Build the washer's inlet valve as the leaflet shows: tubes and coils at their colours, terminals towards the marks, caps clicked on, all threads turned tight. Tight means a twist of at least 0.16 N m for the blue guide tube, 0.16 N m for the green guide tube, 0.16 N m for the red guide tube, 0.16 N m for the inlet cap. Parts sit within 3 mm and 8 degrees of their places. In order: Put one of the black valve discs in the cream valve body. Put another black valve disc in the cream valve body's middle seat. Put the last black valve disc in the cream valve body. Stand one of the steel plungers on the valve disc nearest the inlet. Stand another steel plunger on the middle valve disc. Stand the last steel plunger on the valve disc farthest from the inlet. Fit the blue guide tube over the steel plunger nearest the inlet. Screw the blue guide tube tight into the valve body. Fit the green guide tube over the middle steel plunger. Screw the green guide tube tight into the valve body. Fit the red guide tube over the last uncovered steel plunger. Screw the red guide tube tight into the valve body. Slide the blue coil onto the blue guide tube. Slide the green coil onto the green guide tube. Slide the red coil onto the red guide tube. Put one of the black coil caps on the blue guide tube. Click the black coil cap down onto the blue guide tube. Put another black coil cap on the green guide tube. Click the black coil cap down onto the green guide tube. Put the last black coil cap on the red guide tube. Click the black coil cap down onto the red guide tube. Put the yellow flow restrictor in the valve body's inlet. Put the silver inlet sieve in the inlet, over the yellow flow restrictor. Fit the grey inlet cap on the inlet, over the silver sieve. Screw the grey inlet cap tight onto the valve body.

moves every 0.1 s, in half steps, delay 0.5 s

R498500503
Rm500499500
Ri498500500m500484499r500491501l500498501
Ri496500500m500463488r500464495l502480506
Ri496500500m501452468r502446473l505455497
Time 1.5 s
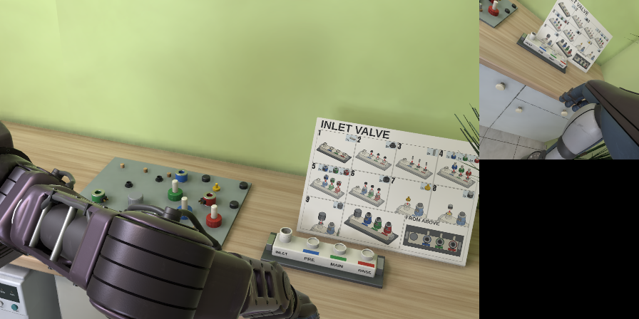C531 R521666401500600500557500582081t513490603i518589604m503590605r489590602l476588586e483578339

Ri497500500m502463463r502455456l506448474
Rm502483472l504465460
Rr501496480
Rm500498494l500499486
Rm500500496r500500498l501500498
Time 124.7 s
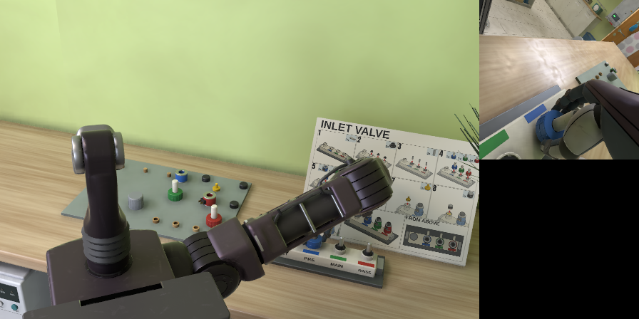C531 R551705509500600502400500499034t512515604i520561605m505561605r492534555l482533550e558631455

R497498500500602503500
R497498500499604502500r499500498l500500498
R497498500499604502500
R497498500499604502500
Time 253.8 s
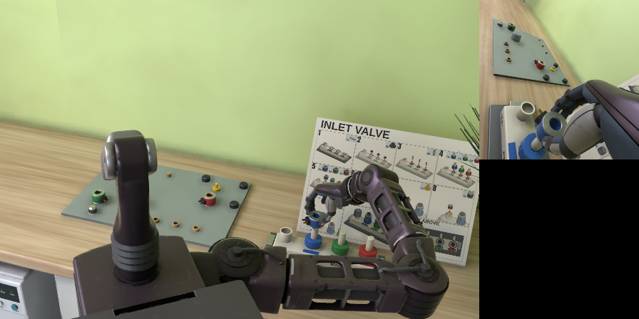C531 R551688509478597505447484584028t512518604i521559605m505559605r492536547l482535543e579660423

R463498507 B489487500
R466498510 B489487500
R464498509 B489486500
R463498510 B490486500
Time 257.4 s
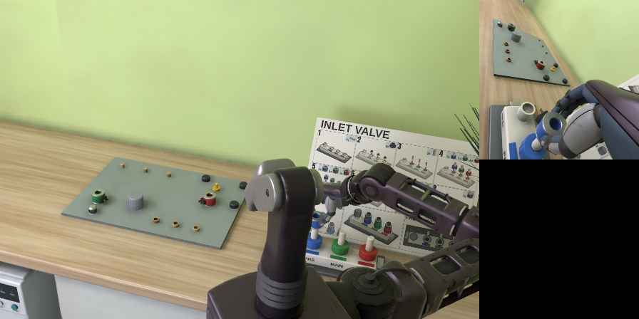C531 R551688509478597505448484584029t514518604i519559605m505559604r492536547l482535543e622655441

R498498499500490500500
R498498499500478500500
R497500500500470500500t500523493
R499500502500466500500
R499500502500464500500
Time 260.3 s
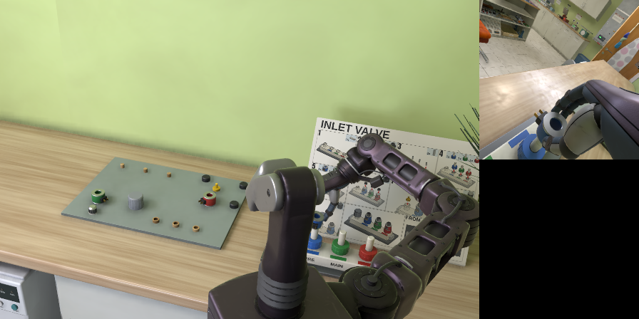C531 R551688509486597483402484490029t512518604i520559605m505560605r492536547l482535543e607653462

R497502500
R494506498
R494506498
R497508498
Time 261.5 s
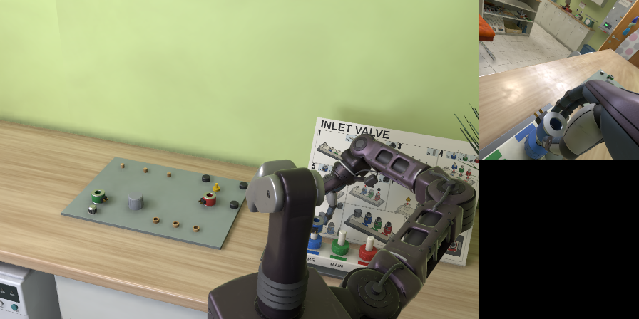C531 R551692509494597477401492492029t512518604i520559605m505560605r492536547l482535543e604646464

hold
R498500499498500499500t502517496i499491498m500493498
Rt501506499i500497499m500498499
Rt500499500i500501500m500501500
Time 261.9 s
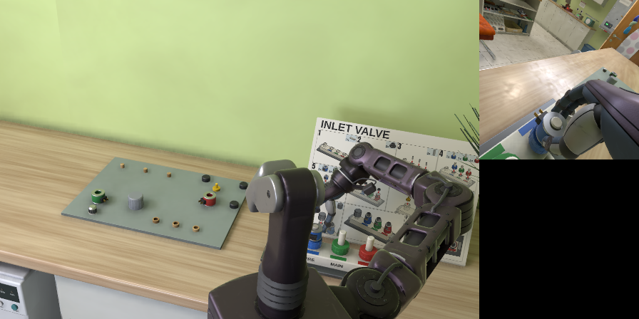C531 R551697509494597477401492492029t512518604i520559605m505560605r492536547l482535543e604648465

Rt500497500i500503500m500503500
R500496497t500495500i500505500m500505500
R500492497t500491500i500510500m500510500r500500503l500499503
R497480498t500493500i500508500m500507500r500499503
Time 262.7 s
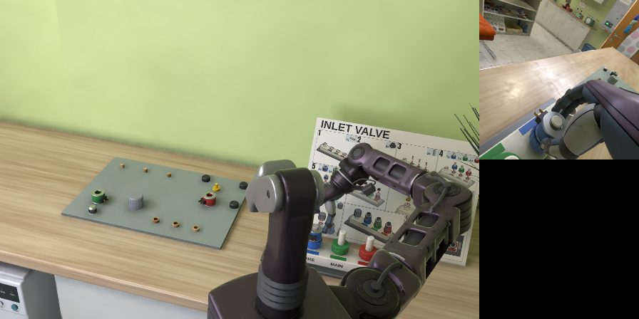C531 R551698509494597476401492492035t513515604i520562605m505563605r492536547l482535543e603648465

R421492537507490497500l500500501e431480544
R411504541511486498500r500499502l501499502
R409512543514480498500
R415520539518476499500
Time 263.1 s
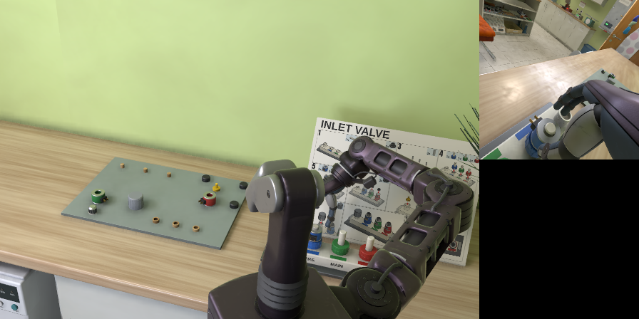C531 R550692510494597476401492492049t512508604i520570605m505569605r492534552l482533547e603647465

R424528534518474499500
R440534525520474500500
R455538517519476501500
R476536510514482501500
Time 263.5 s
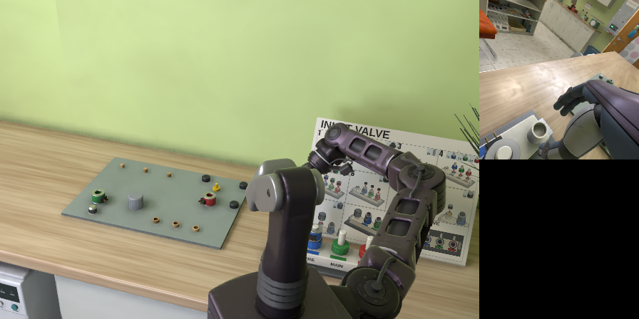C531 R536690517497598480401494485048t512509604i520570605m505569606r492534554l482533549e590643474

R489530502510488500500
R496518499
R500506497502498501500
hold
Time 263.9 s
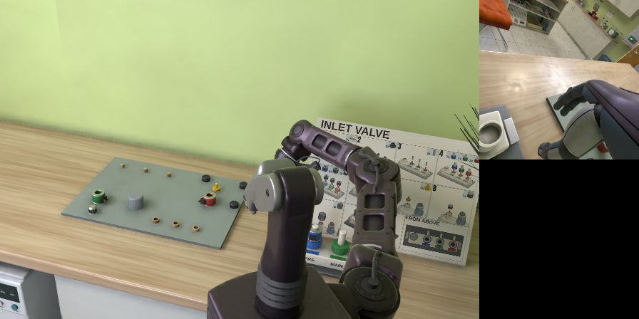C531 R520696525500600492406498467048t512509604i520570605m505569606r492533555l482533550e572647481

hold
hold
hold
R501498496
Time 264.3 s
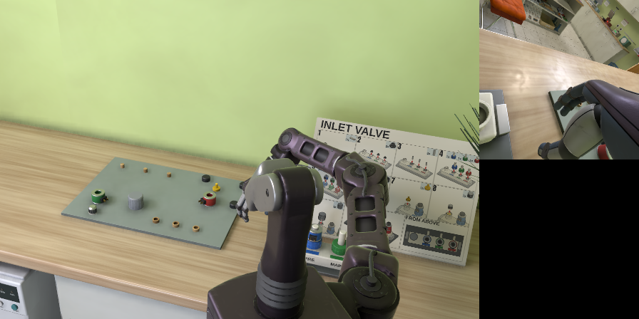C531 R517702527500600499409500458048t512509604i520570605m505569606r492533555l482533550e568650482

hold
R501498496
hold
R498498496
hold
B501502500
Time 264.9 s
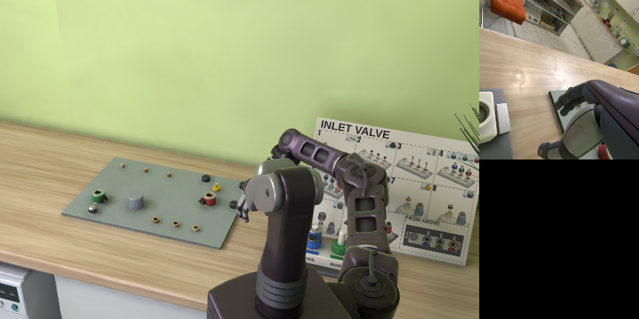C531 R517702527500600499409500458048t512509604i520570605m505569606r492533555l482533550e568650482

B505507500
B510514500
B516521500
B522529500
B527536500
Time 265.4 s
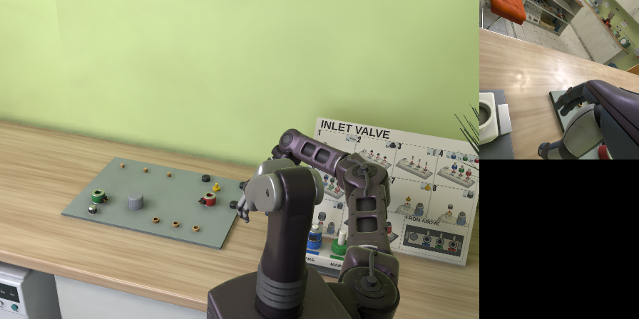C531 R517702527500600500409500458048t512509604i520570605m505569606r492533555l482533550e568650482

B530542500
B534547500
B537551500
B540553500
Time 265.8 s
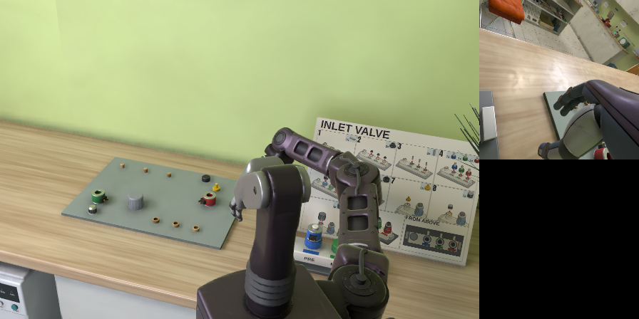C531 R511702528500600500409499458048t512509604i520570605m505569606r492533555l482533550e562650484

B542556500
B542557500
B542557500
B542557500
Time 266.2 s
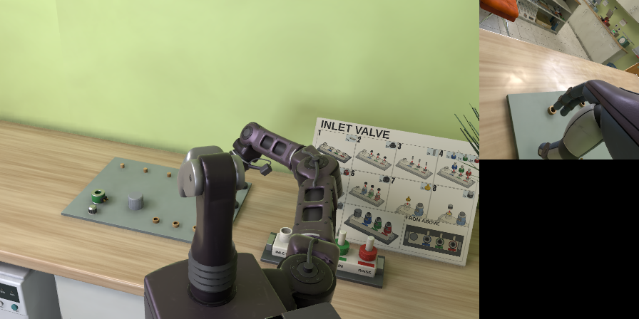C531 R490702534500600500409500458048t512509604i520570605m505569606r492533555l482533550e541650489

B540555500
B537551500
B534546500
B531542500
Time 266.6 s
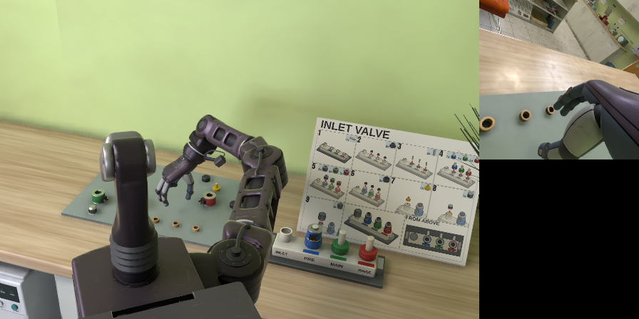C531 R462702542500600499409500458048t512509604i520570605m505569606r492533555l482533550e513650497

B527537500
B522530500
B517523500
B512516500
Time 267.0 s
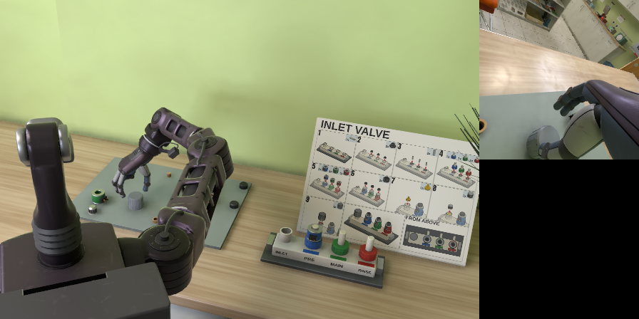C531 R434702549500600499409500458048t512509604i520570605m505569606r492533555l482533550e486650505

B506508500
hold
hold
hold
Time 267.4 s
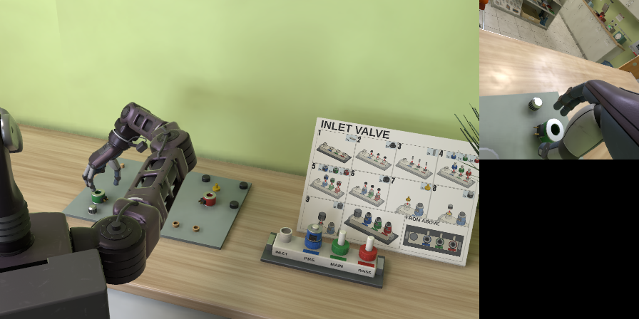C531 R415702554500600499409500458048t512509604i520570605m505569606r492533555l482533550e467650510

hold
R496500499
R500506500
R503514502
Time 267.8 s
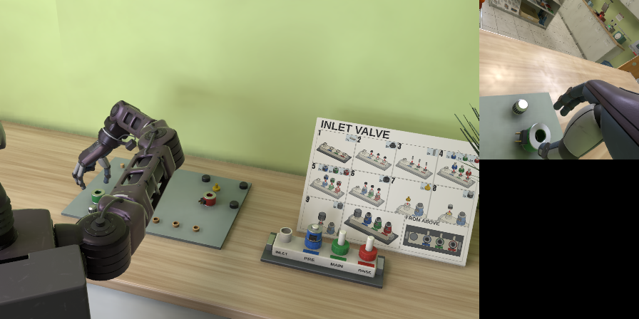C531 R410702556500600499409500458048t512509604i520570605m505569606r492533555l482533550e461650511

R503524502
R502530501
R498530499
R500526497
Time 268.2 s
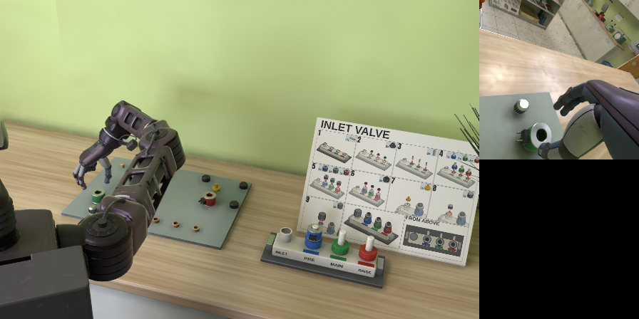C531 R410702556500600499409500458048t512509604i520570605m505569606r492533555l482533550e461650511

R500518497
R500512497
hold
hold
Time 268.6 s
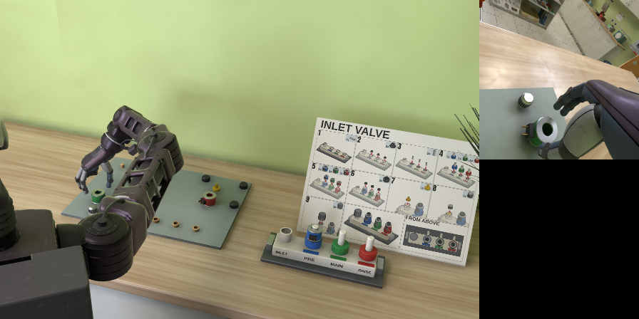C531 R411707557500600499409499458048t512509604i520570605m505569606r492533555l482533550e460653511

R500498497
hold
Rt500505500i500495500m500495500
R501498498
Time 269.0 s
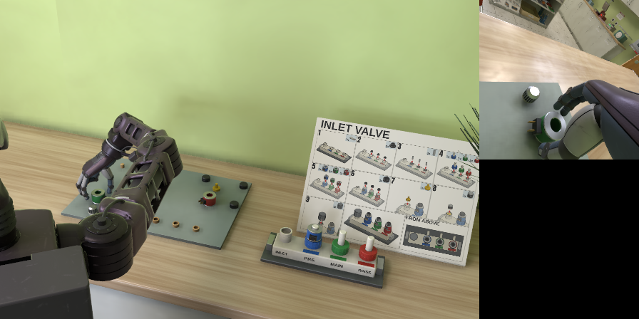C531 R411711557500600499409499458048t512509604i520570605m505569606r492533555l482533550e460656512

R502498497t500505500i500495500m500495500
R502498497500502500500t500504500i500495500m500494500
Rt500504500i500495500m500494500
Ri500495500m500494500
Rt500504500i500495500m500500499
R497498498500502500500t500499500i500494500
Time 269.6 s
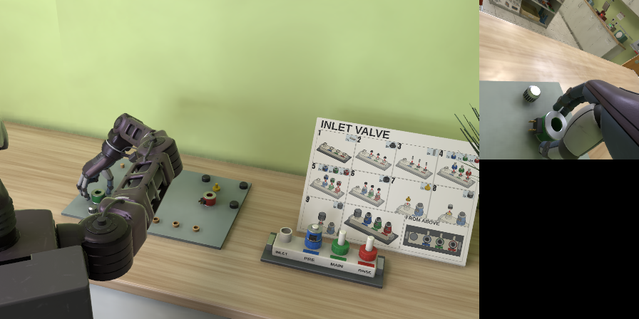C531 R411712557500600500409500458041t513512604i520566605m505566606r492533555l482533550e460656512

R500496497t500508499i499496499m500495498
R500482497500506500500t501517496i499493498m500490497r500500498l500500498
R504466495500512500500t501515497i499495498m500492498
R517450490501522498500t502516496i499494498m500493498r500500497e549462486
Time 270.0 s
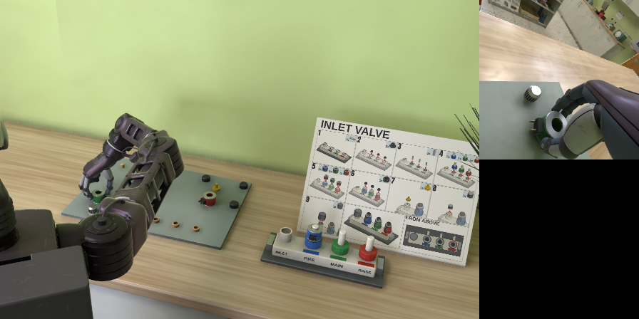C531 R411711557500600499409499458032t513516604i520560606m505560606r492533555l482533550e460656511

R536442484500532500500t502518496i499493498m499491498l501500498e575456475
R556442477502538501500t502520495i499491498m499490497r500500498e592456465
R574444472500540500500t502522494i499490497m499488496r500500498l501500498
R588450467500538500500t502523493i499489497m500488496r500500498l500500498
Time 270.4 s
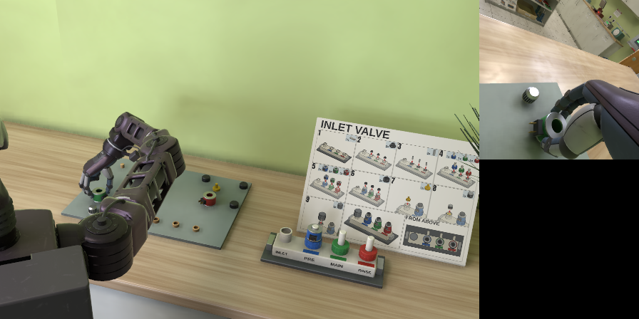C531 R411709557500600499408499462029t512517604i520558605m505559605r492533554l482533549e461655511

R597454465499536502500r500500498
R603462461499534502500r500500498l500500498
R604466462500532500500
R604470462498530499500
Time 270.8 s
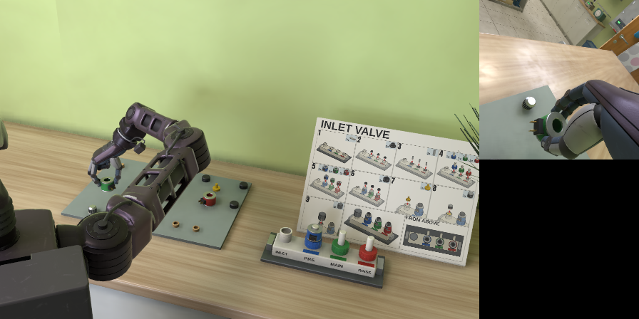C531 R420698554500600500401500484029t513518604i520559605m505559605r492533552l483533547e476647506

R605472460498528499500r499501499l500501499
R607474462498526499500
R607476462498524499500
R609478463498524499500
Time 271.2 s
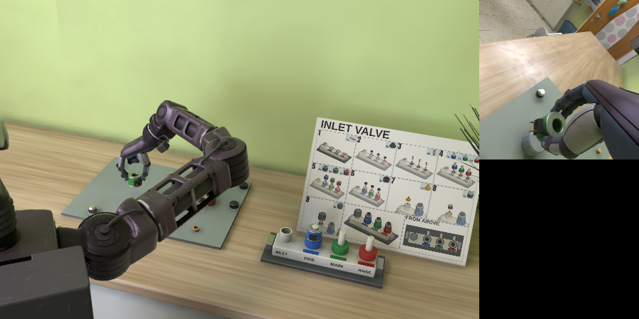C531 R441690547499600500401499510028t513518604i521558605m505559605r492533549l482533545e497644493

R603482464498522499500t501522494r500501499l500501499
R581488470498516499500
R557492480500512497500
R545494486500508497500
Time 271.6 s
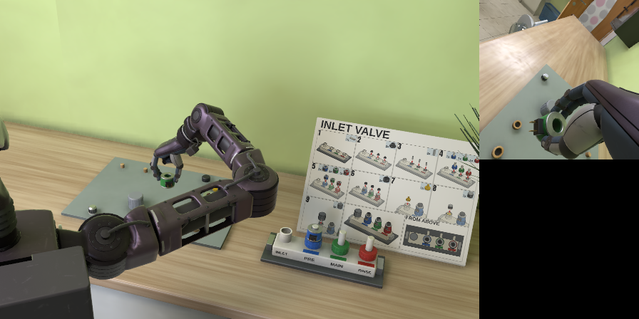C531 R463684539499600500405499530028t513518604i521558605m505559605r492534548l482534543e511650476

R542494486500508497500
R546492484500508500500
R568490475500514500500
R594490467500518500500
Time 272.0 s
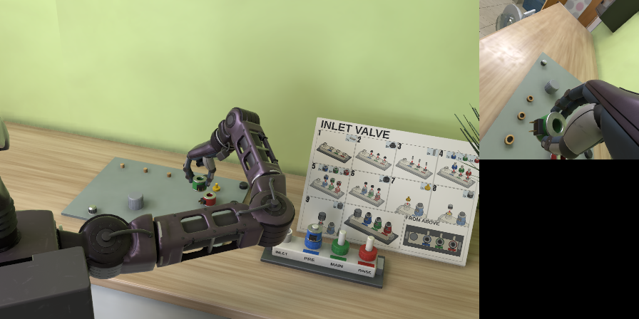C531 R482681532499600500410499543028t513518604i521558605m505559605r492535547l482535543e518658464

R607492462498520499500e510460443
R607494462500520497500e506456450
R606496463501518498500e502458460
R606498463500518500500e500466476
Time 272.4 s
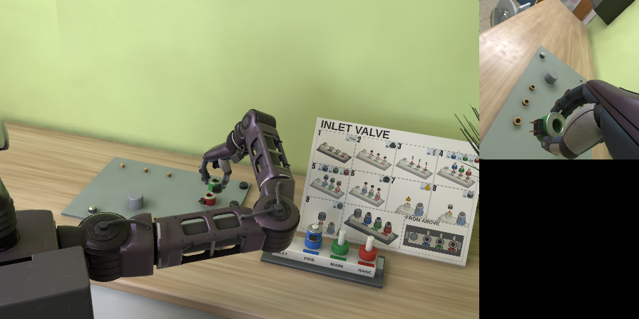C531 R492680529499600500413499549028t513518604i521558605m505559605r492535547l482535543e520656458

R609502463498518499500e496466485
R600508464498518499500e494464495
R591514467500516497500e496472509
R577520472501514498500e495480516
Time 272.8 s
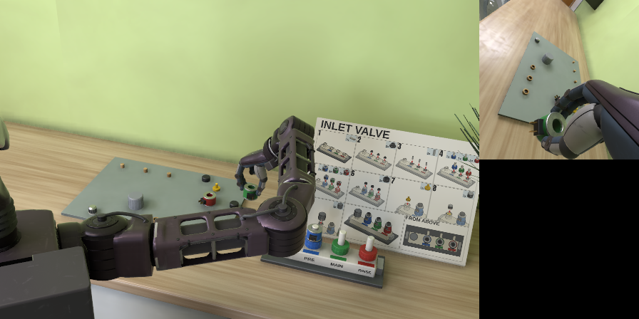C531 R515679521500600500421499561028t513518604i521558605m505559605r492535547l482535543e522649447

R553528482501510498500e497494518
R530530490498506499500
R510520497498502499500
R498508499
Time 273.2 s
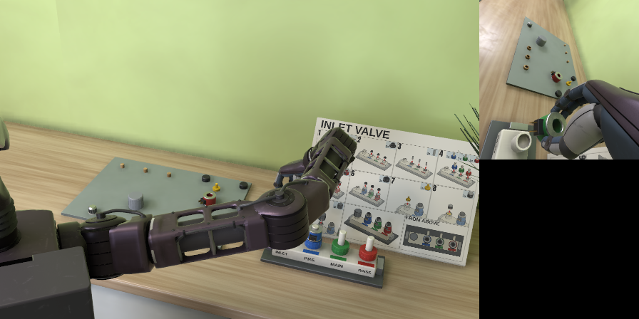C531 R537680514499600500429499571028t513518604i521558605m505559605r492535547l482535543e522641442

hold
hold
hold
hold
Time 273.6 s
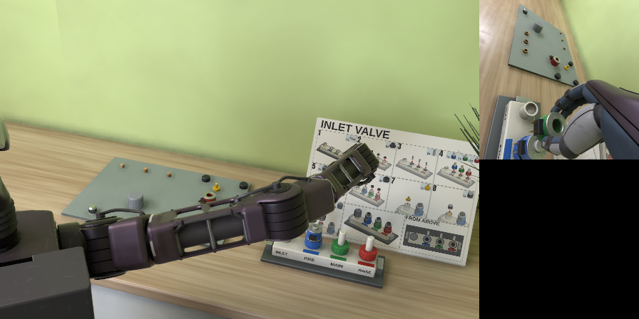C531 R547686510499600500434499575028t513518604i521558605m505559605r492535547l482535543e521639445

R495500504
hold
hold
R494498501t502523493i498490498m500487495r500501499
hold
